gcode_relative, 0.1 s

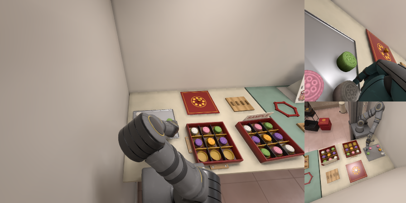R 400 -3 32, 0 0 -100, 83 -55 -1, 25, tips 13 13 105, 13 66 106, 5 37 62. Base. Head -5 48. Camera 18 153 732, 67 -5 -74, -8 -100 0

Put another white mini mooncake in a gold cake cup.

G91 G1 X-0.3 Y-0.7 Z3.9 A0.0 B0.0 C-0.3 S7.5
M100 (thumb) 0.7 6.7 -1.9
M100 (index) 0.5 -6.2 -2.4
